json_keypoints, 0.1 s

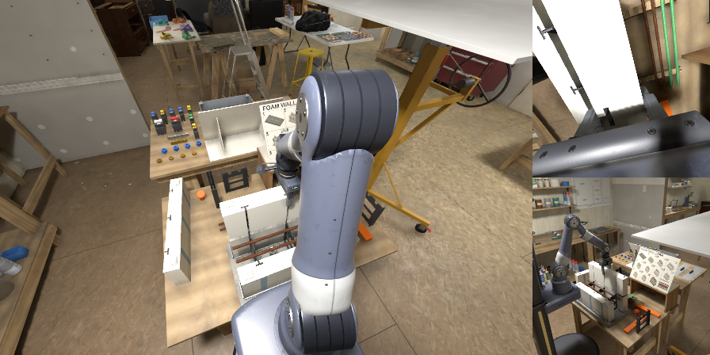R 427 -100 327, -1 0 -100, 100 -1 -1, 57. Base. Head -20 47. Camera 16 125 920, 64 -24 -73, -35 -94 0
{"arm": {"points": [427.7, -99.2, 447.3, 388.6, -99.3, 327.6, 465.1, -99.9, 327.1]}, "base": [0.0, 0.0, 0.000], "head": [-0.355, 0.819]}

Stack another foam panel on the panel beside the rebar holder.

{"arm": {"points": [427.8, -99.3, 445.3, 395.7, -99.4, 325.4, 458.6, -99.9, 325.1]}, "base": [-0.2, 0.0, 0.000]}
